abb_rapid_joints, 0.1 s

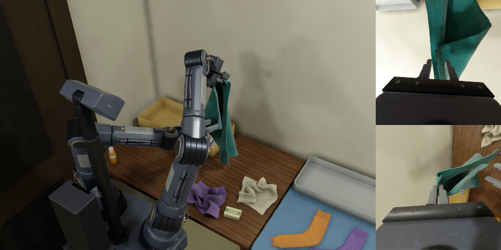R joints -27 12 12 56 -42 83 -66, 508 -158 560, 70 0 -71, -71 0 -70, 4. L joints 73 -40 124 101 -72 26 101, 426 -168 390, 94 -26 -24, 27 96 0, 34. Torso joints 493. Base. Camera -607 -828 1376, 62 47 -63, 57 -82 -5
T_ROB_R: MoveAbsJ [-27.5,12.2,12.0,55.6,-41.9,83.2,-65.7], vmax, fine, tool0;
T_ROB_R: g_MoveTo 4.0;
T_ROB_L: MoveAbsJ [73.5,-40.4,123.6,101.5,-71.9,26.3,101.2], vmax, fine, tool0;
T_ROB_L: g_MoveTo 33.9;
Set_torso [493.5];
Set_base [0.0,0.0,0.0];

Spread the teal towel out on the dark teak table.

T_ROB_R: MoveAbsJ [-27.5,12.3,12.0,55.5,-41.9,83.3,-65.9], vmax, fine, tool0;
T_ROB_R: g_MoveTo 1.8;
T_ROB_L: MoveAbsJ [77.1,-41.1,125.8,100.0,-74.1,25.7,102.8], vmax, fine, tool0;
